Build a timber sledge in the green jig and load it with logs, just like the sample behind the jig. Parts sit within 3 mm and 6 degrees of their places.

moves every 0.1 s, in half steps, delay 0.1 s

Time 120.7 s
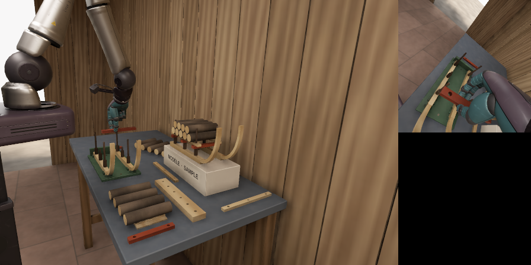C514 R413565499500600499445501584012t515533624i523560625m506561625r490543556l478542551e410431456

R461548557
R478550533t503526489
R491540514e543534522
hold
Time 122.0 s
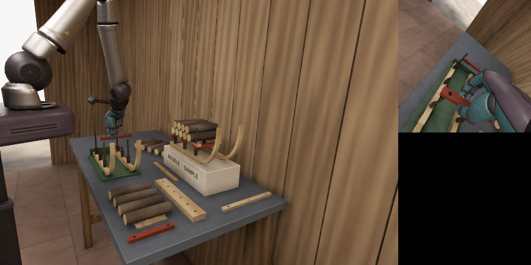C514 R408577508498600500446500584012t515534624i523561625m506561625r490543556l478542551e421441465

R500518498
R500516498
R500512498
hold
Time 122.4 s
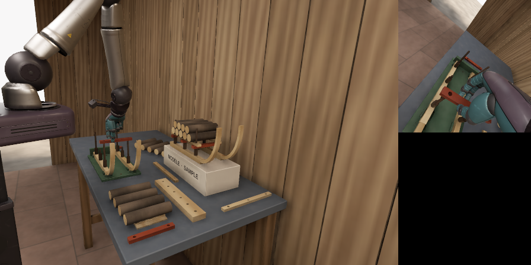C514 R408580507498600499447500585012t515534624i523561625m506561625r490543556l478542551e424443466

hold
R500498498
Rt502525490
R500500498
R500516498
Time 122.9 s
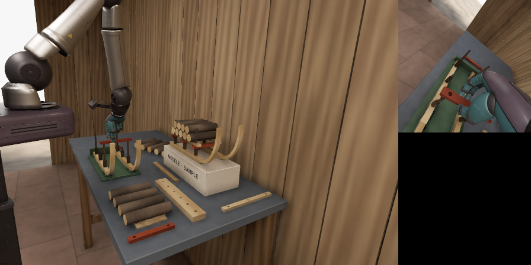C514 R408580507498600500447499585012t515534624i523560625m506561625r490543556l478542551e424443466

R500534498
R500558498500500502500
R500570498
R499568496
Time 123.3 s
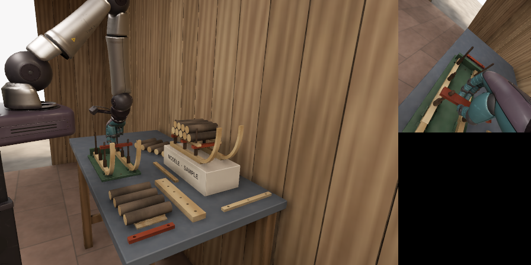C514 R408589508497600499446499584012t514534624i523560625m506561625r490543556l478542551e431452471

R499558496
R499542496
R500532498
hold
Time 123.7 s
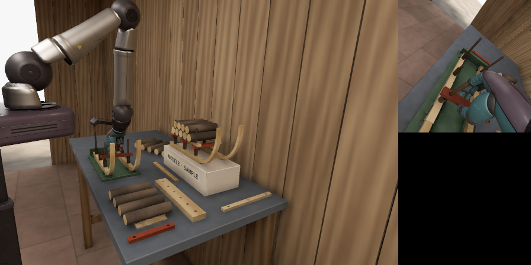C514 R408598507497600500447499585012t514534624i523560625m506561625r490543556l478542551e437460474

R500508498
hold
hold
R500498498t502519493i499489496m500490496
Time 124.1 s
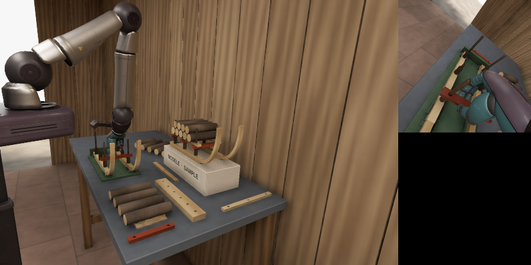C514 R408599507498600500447499585012t514533624i523560625m506561625r490543556l478542551e437461475

Rt501507498i500496499m500497499
R500496498t500499500i500501500m500501500
R500492498t500497500i499504500m500503500
R500482498t500496500i500505500m500505500
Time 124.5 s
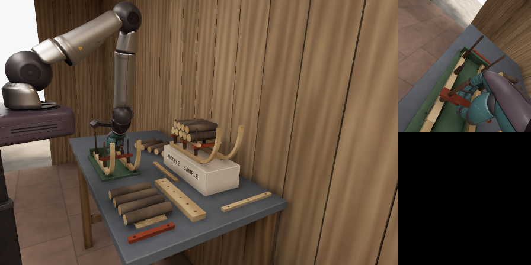C514 R408599507498600500447499584017t514531624i523562626m506563625r490543556l478542551e437461475

R500470498t500493500i500508500m500508500r500498504l501498504
R501444496t501494500i500505500m500505500r500499503l500499503
R502420489t501497500i500503500r500498506l501498506
R508406480r500499504l500500503
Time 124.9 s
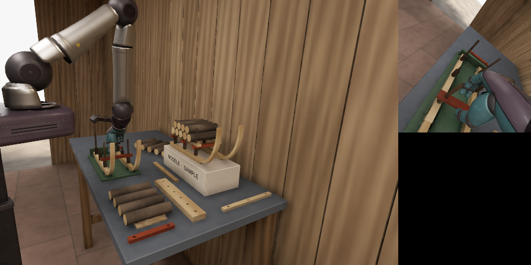C514 R408590507498600500447499585030t515524624i523569625m506569625r490542560l478540555e432452470

R514404469r500500504l500500503
R525410452r500500502l500500502
R534416436r500500502
R543428418500500500500r500500502l501500501
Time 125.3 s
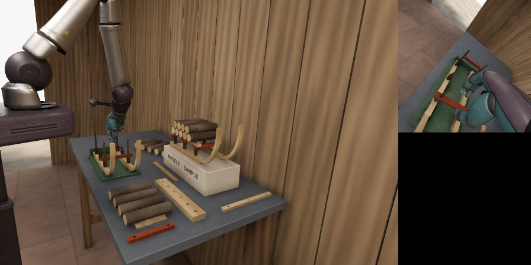C514 R412573500498600500447499585030t515525624i523569626m506569625r490541564l478539558e419437460

R550440406r500500502l501500501
R559454396r500499501
R563466389498498500500r500499501
R564478383
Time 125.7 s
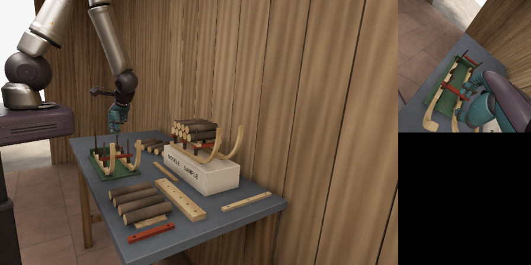C514 R422564482498600500446499584030t515525624i523569626m506569625r490540566l479539559e413431449

R566488381e518500460
R568496380
R568502380
R568508380500498498500
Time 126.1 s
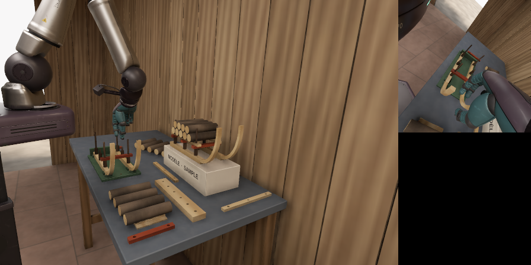C514 R434562461498600500446499584030t515525624i523569626m506569625r490540566l479539559e417432443

R566512381
R566516383
R564520383
R564526383e565544456
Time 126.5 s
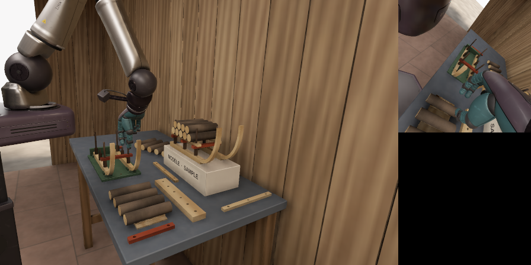C514 R446565440499600501445499584030t515525624i523569626m506569625r490540566l479539559e427437437

R563532385e565550450
R561540388
R560548392
R555556399500500498500
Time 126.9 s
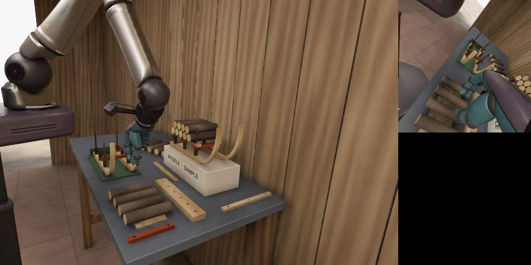C514 R457572420499600500445499584030t515525624i523569626m506569625r490540566l479539559e439447428

R551564408
R543576420
R535586432e551586449
R526594448e544584454
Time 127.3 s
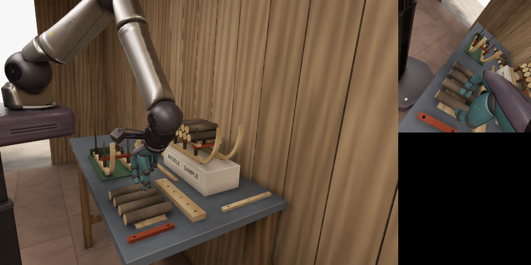C514 R466585405499600501445499584030t515525624i523569626m506569625r490540566l479539559e450462419

R517594464e537580462
R508580480500498498500e529568474
R502562491e519550484
R499536496
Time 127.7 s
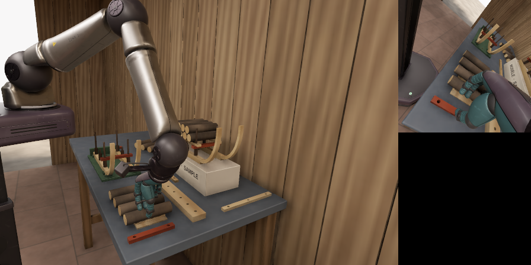C514 R468600400499600501445499583030t515525624i523569626m506569625r490540566l479539559e455475413

hold
hold
hold
R499514504500500498500t500499500i500499500m500501500
R499532506t500505499i500497499m500498499r500500499
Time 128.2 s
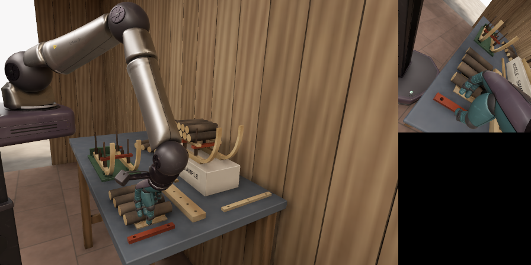C514 R468602400500600500445499583030t515525624i523569626m506569625r490540566l479539559e456477413

R499550504498500498500t500502501i500498500m500498501r500501500
R498558502t501507499i500496499m500497499r500500499
R498554502t500499501i500500501m500499501r500500501
R496544501i500501500
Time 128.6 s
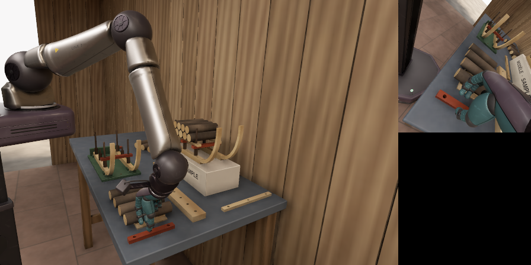C514 R468611400500600500445500583022t515529624i523566625m506567624r490540566l479539559e459484412

R496524501
R496510501t500499500
hold
hold
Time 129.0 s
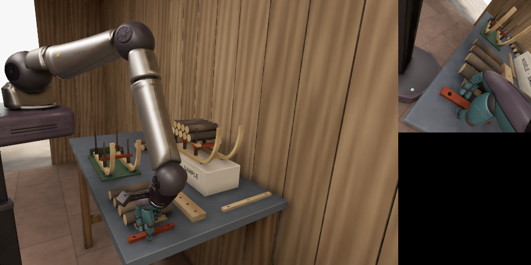C514 R468616400500600499445501583026t515526625i523567625m506567626r490540567l479539559e459487412

Rt500506500i500496501m500494500
Ri500496500
Ri500495500m500494500
Rt500505500i500494500m500494500
Rt500500499i500495500m500499500
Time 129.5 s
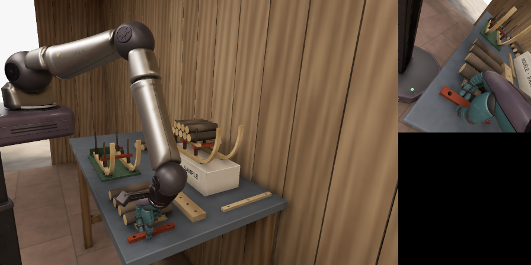C514 R468615400500600500445501583016t515531625i523563626m506562626r490540567l479539559e459487412

Rt500502499i500498499m500498499
Rt501513496i499495498m500494497r500500498
Rt502524492i499491497m499489495r500500497l500500497
Rt503531488i498487495m499486493r500500497
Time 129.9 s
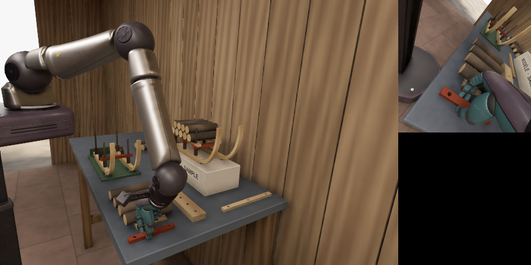C514 R468616400500600499445501583014t515532624i524561625m507560625r490540565l479539559e459487412

Rt503529488r500500497
R498492500m499485493r500500497l501501498
R498476500r500500497l501501498
R498452502r500500497l501501498e488458502
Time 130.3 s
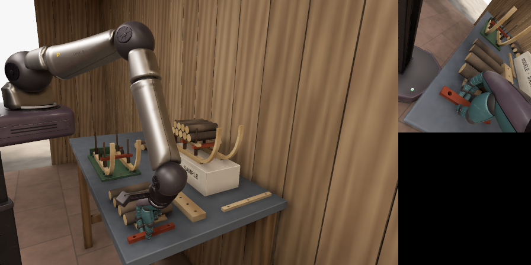C514 R468615400500600499445501583012t515533624i524560625m506560625r490540562l479540555e459486412

R496428509i498486495r500500497l500500498
R494410520
R491400535r500501498l500500498
R488398553
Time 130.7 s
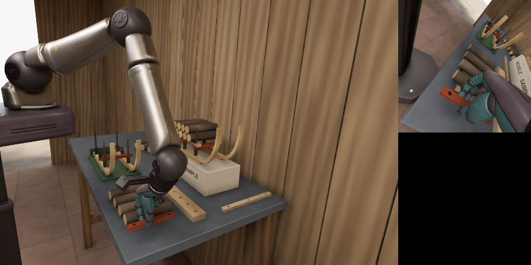C514 R468602402501600499445501583012t515533624i524560625m506560625r490540559l479540553e455473416

R486402574e459410549
R483410589t503527489r499501499l500501499
R482420602
R480430612
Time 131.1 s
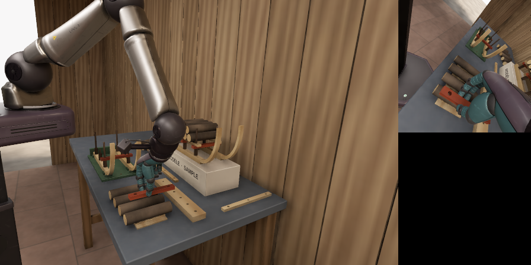C514 R466585416501600499445501583012t515533624i524560625m506560625r490541557l478541551e447457426

R477440619r500501499
R476450621
R472456622
R468460623e452458546
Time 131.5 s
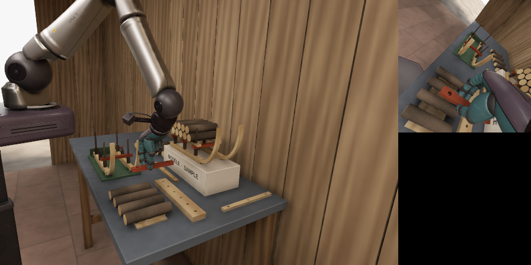C514 R462575437501600499445501583012t515533624i524560625m506560625r490542556l478542551e439447438

R464464624
R457468621
R449472621
R440476618
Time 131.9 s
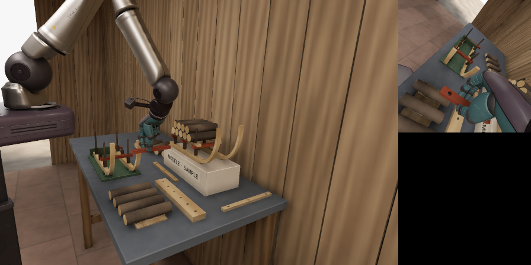C514 R456569459500600499445501583012t515533624i524560625m506560625r490542556l478542551e430440446

R433480613502502500500
R426482609e454476526
R419484604e455478521
R412488599
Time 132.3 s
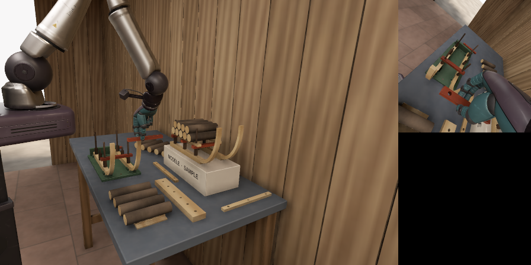C514 R444565480500600499445501584012t515533624i524560625m506560625r490542556l478542551e421436451

R407492594
R402496591
R399500588
R399506586
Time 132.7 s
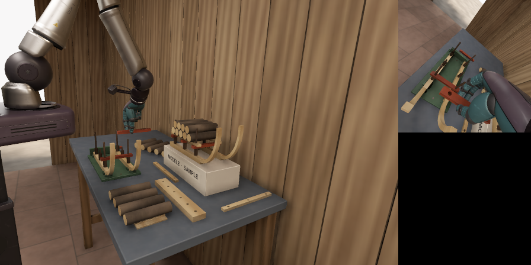C514 R428564498500600499445501584012t515533624i524560625m506560625r490542556l478542551e414433457

R399512584502500502500
R400522581e500514539
R404534579e511526547
R413546573e526538556
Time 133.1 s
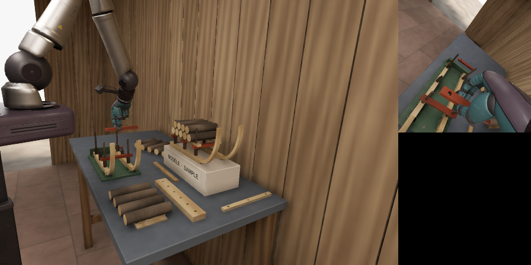C514 R410567513500600500445500584012t515533624i524560625m506560625r490542556l478542551e413435464

R427558564
R443570550
R459580537
R472578524
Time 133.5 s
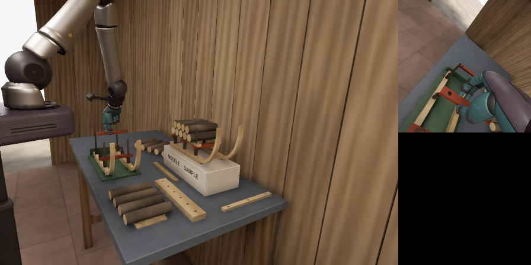C514 R397578525500600499445500584012t515533624i524560625m506560625r490542556l478542551e420446476

R486568511
R495546503t504528488i497485494m499486493
R500524500
hold
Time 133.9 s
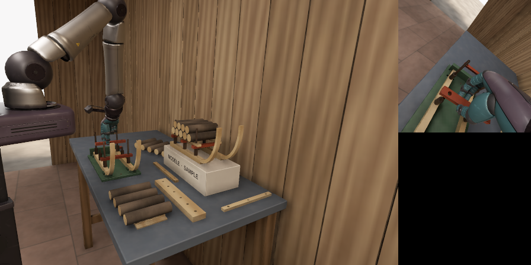C514 R395590527500600500445500584012t515533624i524560625m506560625r490542556l478542551e423454483

hold
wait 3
R501498496
hold
hold
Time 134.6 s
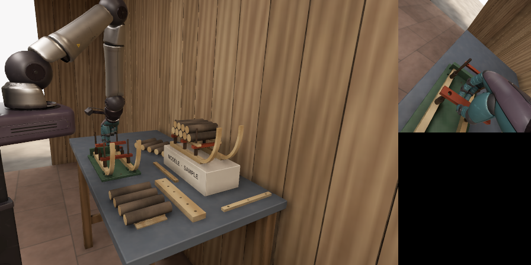C514 R395590527500600500445500584012t515533624i524560625m506560625r490542556l478542551e423454484

hold
R501506496
R501516496500498500500
R501520496
R502520498
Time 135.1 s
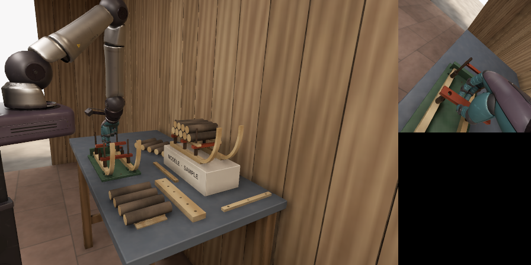C514 R395592527500600500445500583012t515533624i524560625m506560625r490542556l478542551e423456485

R500518498
R500516498
R500510498
hold
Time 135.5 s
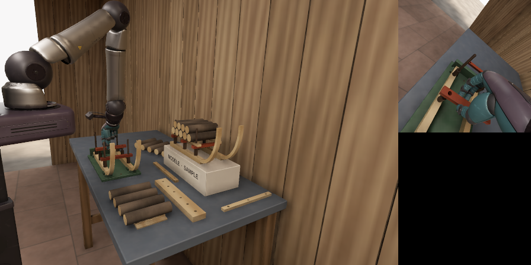C514 R395595527500600500445500583012t515533624i524560625m506560625r490542556l478542551e424459487

hold
hold
R500506498
R500514498
R500518498500500502500
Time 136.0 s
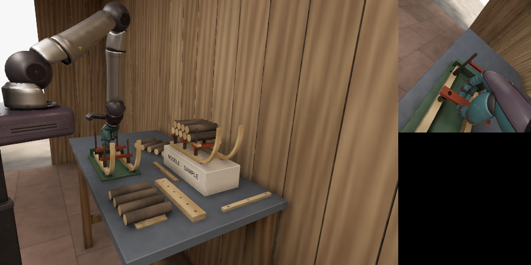C514 R395596527500600500445500583012t515533624i524560625m506560625r490542556l478542551e424460488

R500516498
R500510498
hold
hold
